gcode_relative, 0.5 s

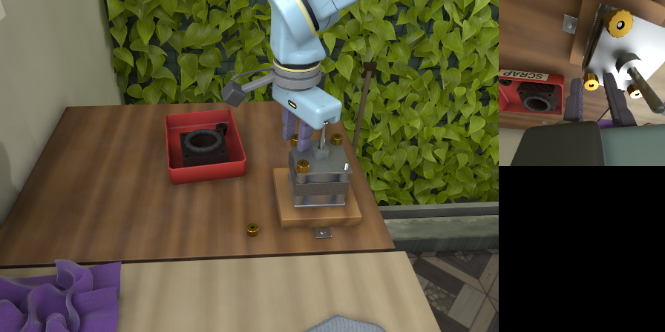R 521 -301 104, 0 1 -100, -48 88 1, 26. Camera 618 214 463, -5 -77 -63, -100 6 1

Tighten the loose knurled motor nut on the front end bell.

G91 G1 X6.2 Y11.4 Z0.3 A-0.2 B-0.3 C63.4 S25.6
